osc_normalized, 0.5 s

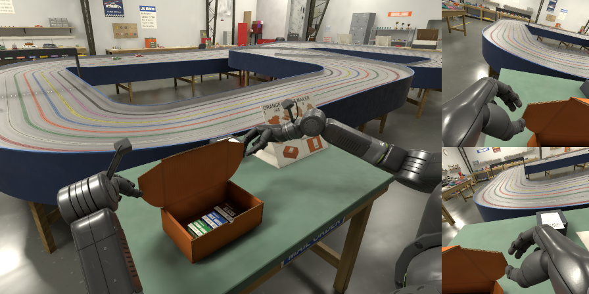R 616 -189 167, 24 71 -66, 96 -28 5, 19, tips 15 29 124, 24 63 125, 6 63 125, -10 40 66, -21 39 60. L 613 192 166, 25 -71 -66, -96 -29 -5, 20, tips 15 -29 124, 23 -64 125, 6 -64 125, -10 -40 66, -21 -39 60. Base. Camera 54 364 534, 71 -56 -42, -62 -79 1

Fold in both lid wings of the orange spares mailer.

[0.000, 0.104, -0.001, 0.002, 0.012, -0.013, 0.94, 0.001, 0.041, 0.000, 0.001, -0.055, 0.001, 0.002, -0.059, 0.001, 0.000, 0.000, 0.000, 0.000, 0.000, 0.000, 0.008, -0.109, 0.000, -0.001, 0.017, 0.007, 0.89, 0.002, -0.041, 0.000, 0.000, 0.040, 0.001, 0.000, 0.054, 0.001, 0.000, 0.000, 0.000, 0.000, 0.000, 0.000, 0.000, 0.000, 0.000]
